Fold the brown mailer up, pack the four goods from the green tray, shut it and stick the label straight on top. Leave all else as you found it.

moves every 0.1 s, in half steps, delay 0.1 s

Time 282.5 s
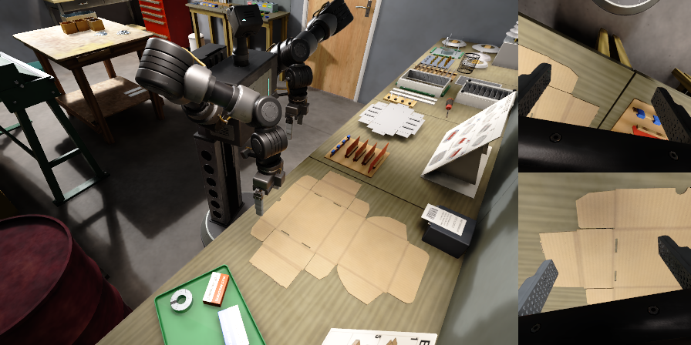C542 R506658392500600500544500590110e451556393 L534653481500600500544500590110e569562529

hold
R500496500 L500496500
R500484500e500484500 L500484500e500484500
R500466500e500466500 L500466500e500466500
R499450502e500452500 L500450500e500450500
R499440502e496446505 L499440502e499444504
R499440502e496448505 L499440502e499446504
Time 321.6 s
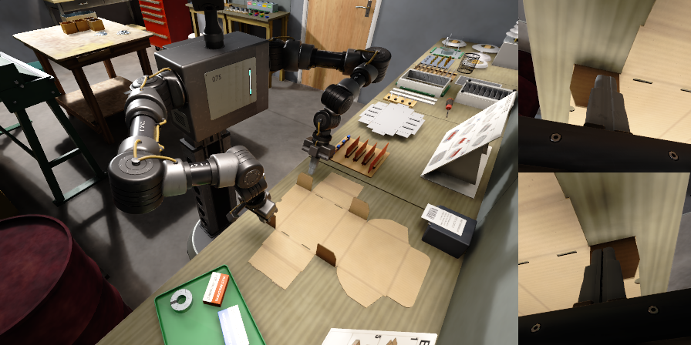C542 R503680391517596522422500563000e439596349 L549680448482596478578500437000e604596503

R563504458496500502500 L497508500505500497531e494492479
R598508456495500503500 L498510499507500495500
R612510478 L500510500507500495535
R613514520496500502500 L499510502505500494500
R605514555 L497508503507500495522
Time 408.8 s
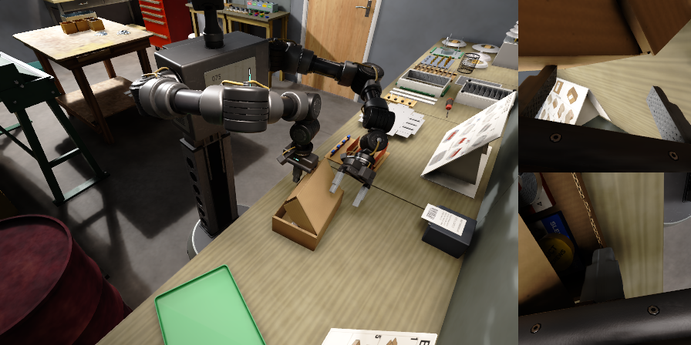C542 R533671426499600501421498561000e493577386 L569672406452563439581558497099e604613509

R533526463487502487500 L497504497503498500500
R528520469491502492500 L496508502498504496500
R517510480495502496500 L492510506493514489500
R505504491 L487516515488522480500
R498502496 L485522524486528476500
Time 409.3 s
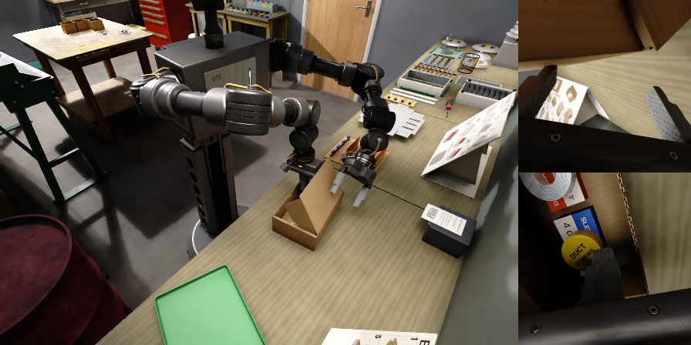C542 R539675421510599492422513561000e494579387 L570671405453562438582556494099e604613510

R484492494 L485528531484530472500
R466476490505504504500 L485536534486534470500
R462460471512504502500e451468449 L488546537487534469500
R468452445518504500500 L491554536486536463500e502498507
R479450418521502497500 L492560535486536460500e502494504
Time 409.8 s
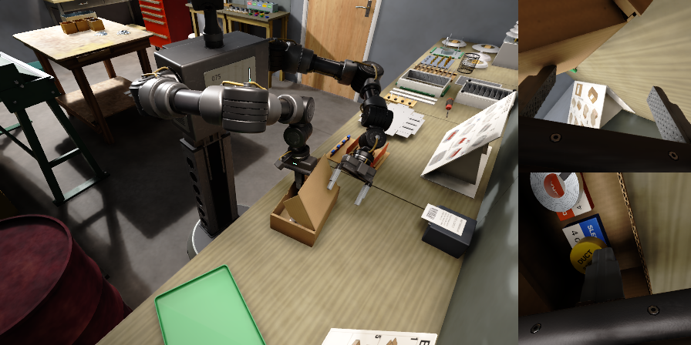C542 R533671420510599493421512560000e489574381 L568670407451559435587541472100e605613514

R487454406525504495500 L492566538488536459500
R501462402526504493500 L491574542494532464500
R507514516496500505500 L505502497500500500500
hold
hold
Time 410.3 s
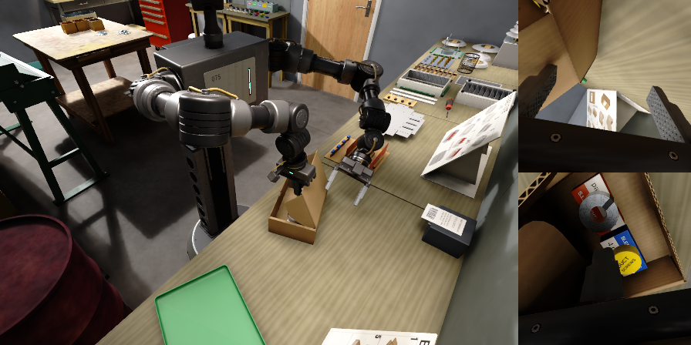C542 R531664409514599500421511560000e482571376 L569671407451558435587533463099e605612514

hold
hold
hold
R487502497503500503500 L508500528501500496497
R479490501 L520496563504500493495
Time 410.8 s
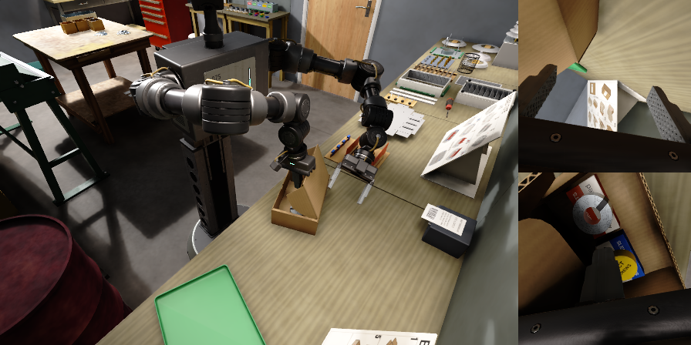C542 R532665414513599497420512559000e484571377 L569669407452557434588530462099e605611515

R460480508e474478484 L528494588503500490500e512472580
R443472513 L526492591503500490500e511468581
R422474506506498499500 L525494596505500488500
R411480491508496499510 L525494598506500489496
R410490470514494496506 L519496596507500488500
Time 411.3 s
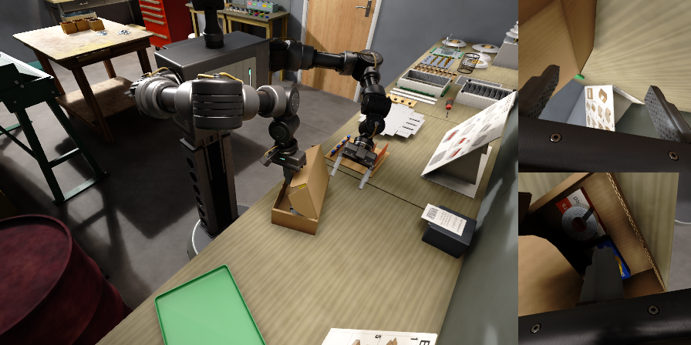C542 R520660415512599499420510559000e475566371 L575668427457563435590524463090e607605535

R419500451518490494510 L508500594506500487496
R440514425526486493500 L485504591508500484500
R462526404532482493519 L464510587511500480495
R484536391535480490500e363570436 L448514576511500478500
R495542392535480490532e391562457 L440520567511500478497
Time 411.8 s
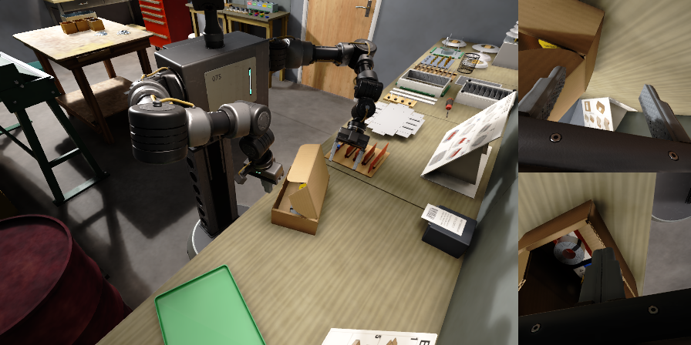C542 R506662400516597519415504552013e444577352 L573668449466572439593514465081e605602551

R517554413533480488500 L431528555509500479500
R538564441532482490525 L429536542510500482500
R557572472528484492500 L431546518507502485500e510522454
R566574489523486491523 L436554499506502489497e511530434
R567572501519488492500 L440556484504500493500e507538423
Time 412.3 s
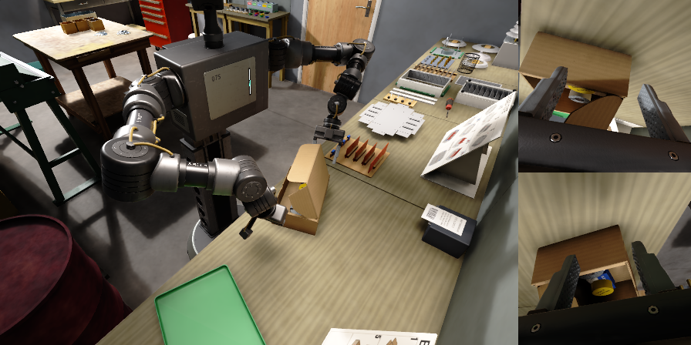C542 R512675385519587546408499540065e443592350 L558676458478580445594502466075e606605546

R560564503516490493500 L447550485502500494500
R539540503511494496500 L465532489501500496500
R517518501
hold
L499498502
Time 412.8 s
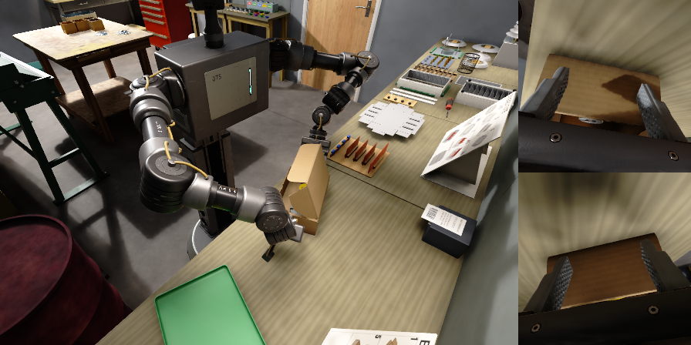C542 R522686385519581555406498534075e452600353 L549684456481582446594499466075e606611536

hold
R503502505501500498497 L497504495499500502497
R509508518507500495500 L496512486493500502500
R512512526509500495500 L491520480489498504500
R513512529511500493496 L488522480488498505500
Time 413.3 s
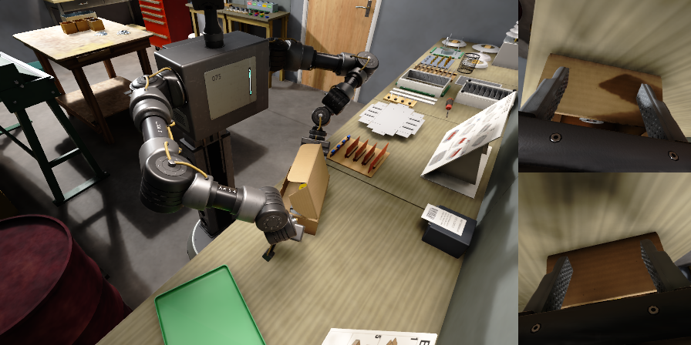C542 R523687387520580557406499534072e452602353 L548685454480580444594499465072e606614537

R512508526507500495500 L490518481491498505500
R509506523 L491510482495500503500
R507502514501500498500 L497502482
R503500503501502498500 L503498484499504502497
R503500497501506498500 L512496476497506500497
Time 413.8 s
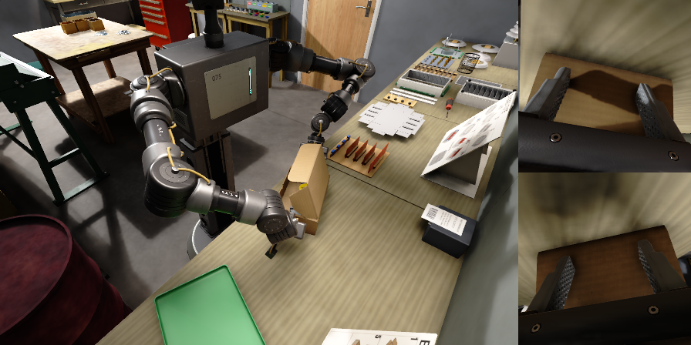C542 R525688391522577560406501534070e452605353 L547689451478577440594500466072e605618537

R503500490500510500500 L520496467497510500500
R504500483502514501500 L530498455497514500500
R505500475503520500500 L536498444499520502500
R504502470503522500500 L542498436499522502500
R505502468501524498500 L544496430497524500500
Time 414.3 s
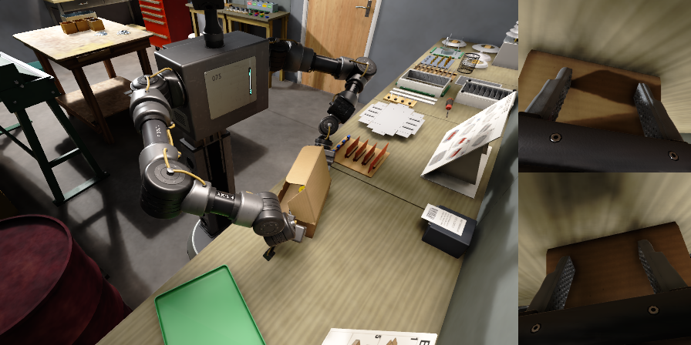C542 R526688387528577558410500543070e448606352 L554689444472577443590500457069e606616533

R508500468501524498500 L543496432497524500500e503480446
R507500472501522498500 L541496435498522499500e502482442
R509500476501520498500 L536496441500520500500e499488445
R510500482500516500500 L528498450499516502500e497494453
R507500488500514500500 L519498461499512502500
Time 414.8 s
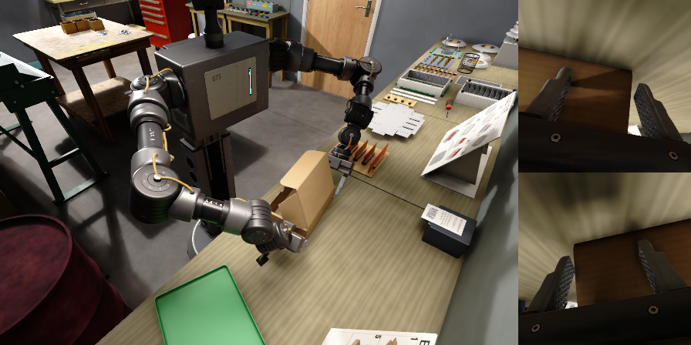C542 R527688379537577552418500558070e443608351 L564688431463577449581500441069e606612522

R505500494 L509498474
R496494489 L512492495497502500500
R480484473 L523482519
R470464457501498496500 L541462539494504501500
R470440449502488491500 L551438545492512501500
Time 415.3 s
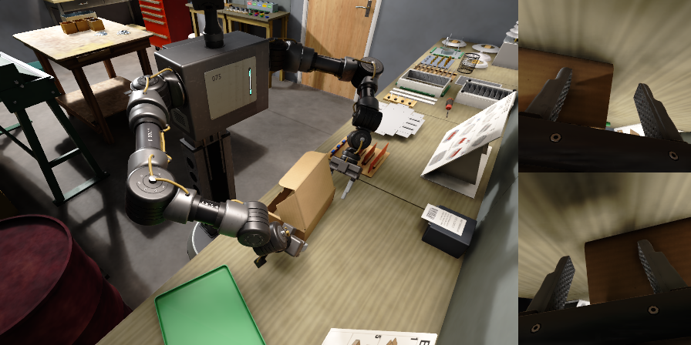C542 R525687375540577551421500561070e439606350 L569687429460577450578500438069e607610524

R482418456505480488497e488446493 L553420536487520500500
R494406464504474485500e504436495 L549410525486524501500
R508406478504474485500 L542408509486524501497
R520408491504476485500 L529406490486522501500
R529414503505480488500 L518410476487520500500e500456484
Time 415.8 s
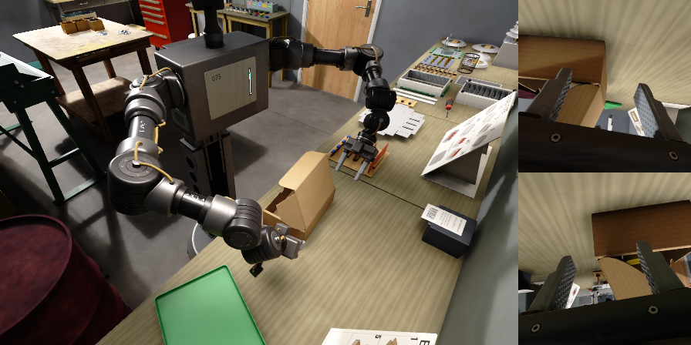C542 R523668366538571559412508547067e439594349 L580668435451571449567493426067e608599532

R532418508503482490500 L510414466489520501500e500452469
R533440517502486491500 L499434463492516501500e501464464
R532472527502490494500 L488466461494510501500
R524500528 L481496469497506500500
R514506517
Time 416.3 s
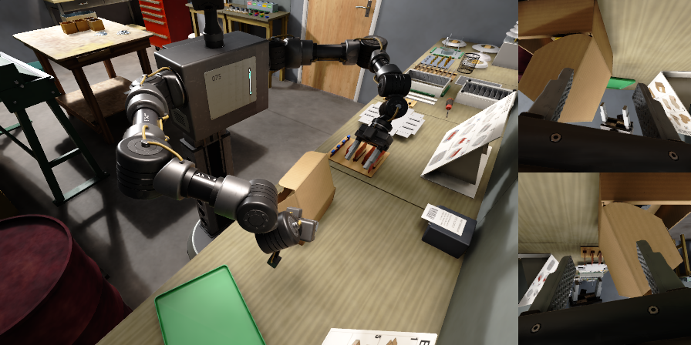C542 R530654370536567565408513537067e446588351 L580653428445567451557487419066e608593524

hold
hold
hold
hold
hold
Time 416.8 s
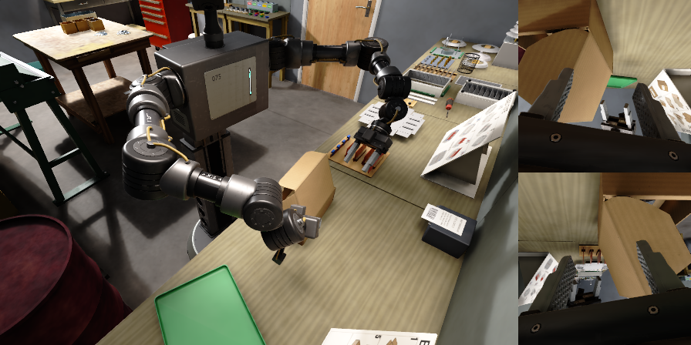C542 R532655371536567565408513537067e447589351 L579653426445567451557487419066e608593524

R498502499
hold
hold
hold
hold
R481496495500498500500 L486498527500498500500
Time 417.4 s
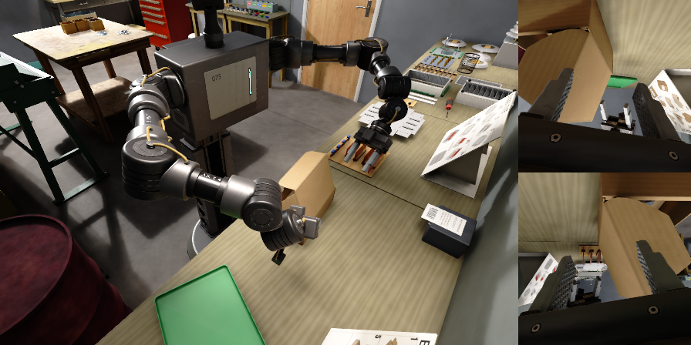C542 R531655371536567565408513537067e446589351 L579653426445567451557487419066e608593524

R462494492500494500500 L469498550500494500500
R447492498500492500500 L450498560500492500500
R447494511498492499500 L440500551498492499500
R458498522500492500500 L434506533500494500500
R473506530500494500500 L438512516500496500500
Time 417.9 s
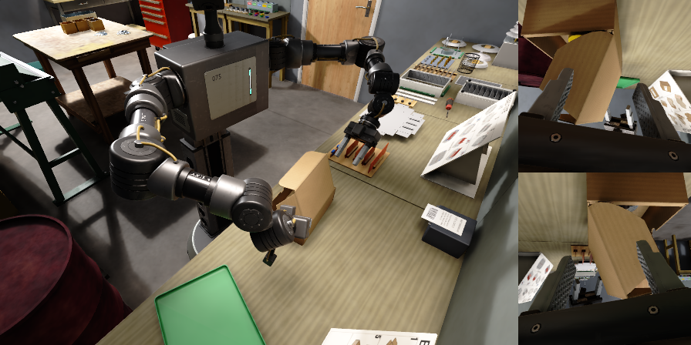C542 R522654372533567567406514533067e439587349 L570653436447567448561486422066e608596536

R492512532 L450514498
R503518534 L463516488499498502500
R508514540 L464516481e503508471
R508512550 L458514476
R512508554 L456508469
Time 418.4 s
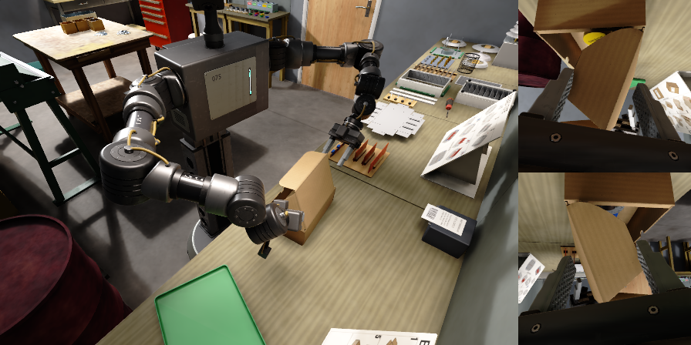C542 R521657380531567567406513530067e437591349 L559657435448567447562487423066e608598532

R518504551498500499492e512506505 L458504466500500497494
R515500533495500491500e497502500 L474498476495500491500
R506496515488500483486 L488496490488500483487
R499494502483500476500 L499494502482500478500
R497492500482500475494 L500492503482500475494
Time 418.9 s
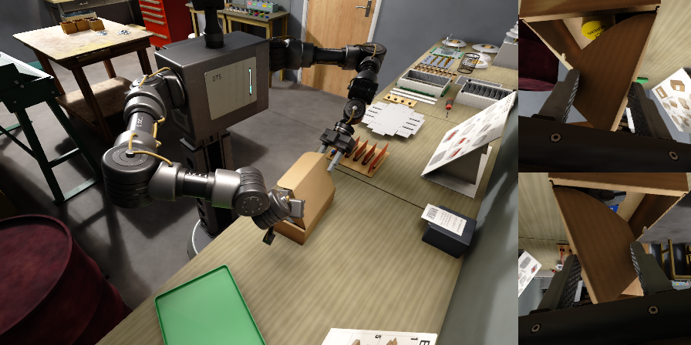C542 R524657388536568564407521529054e435591348 L553657430453568444561479423053e608599527

R497492500482500475500 L500492503482500475500
R496496499483500473500 L500496503482500475500
R486510507482500472500 L488510508479500472500
R477526515480500468503 L477526515479500469504
R471538523478500467500 L469538519477500468500
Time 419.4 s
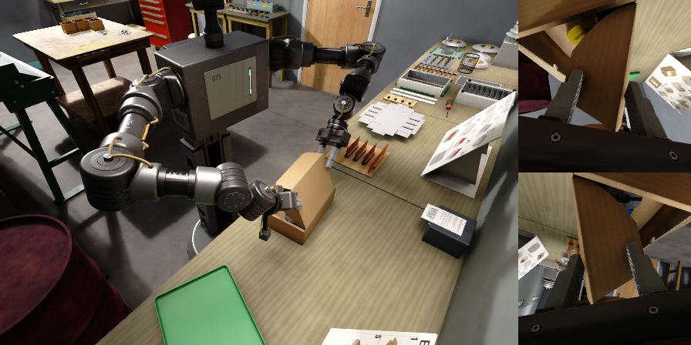C542 R522657388550568554414545524048e424595347 L552657431467567433553455428047e608601530

R472542521478500467504 L470542517477500468500
R479542516480500471500 L479540513480498471500
R484536510483500476500 L485536511483498476500
R490524502489500485500 L494524508490500484500
R493514496 L504512508495498493503
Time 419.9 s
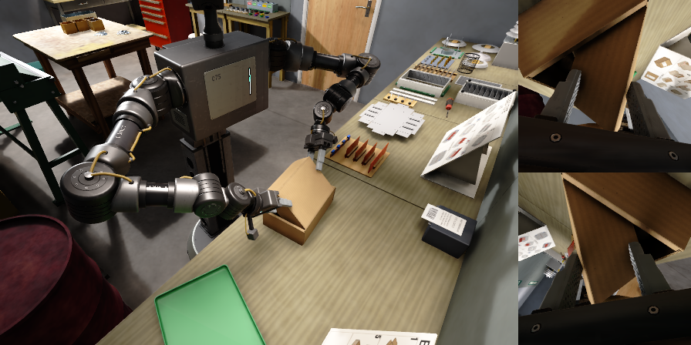C542 R517666392566561543428568515052e413604347 L547666435483561423540433438052e606615532

L529496509502490510500
R497504497500500500500 L555484509511480527517e508454535
L572472497520468548500e511430525
Re498492499 L572468485527460561520
L564468467532452571500
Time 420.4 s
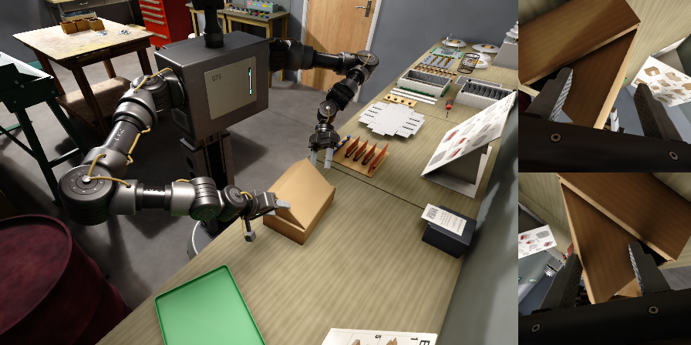C542 R516667391567561543429569514052e412604347 L556664436482564425560447440075e607606537

L553474455535450573514
L532486449536448576500
L515500447536446579500
L492518450536446579500
L478532451536446579500
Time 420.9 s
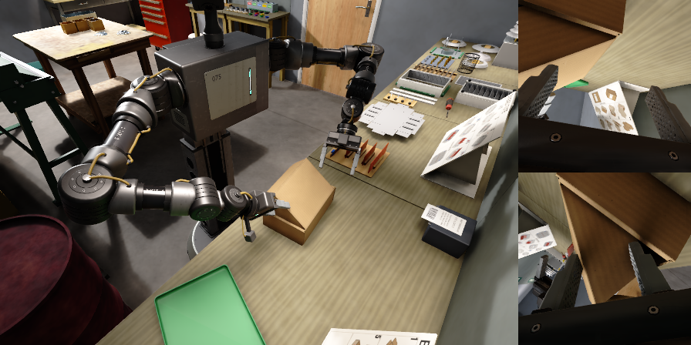C542 R516667391567561543429569514052e412603347 L565660425470569434594510468096e608602527

L467542452536448576500e492542447
L464544455532450571500e490544453
L466544469523464550500
L470542486513480529500
L481528498
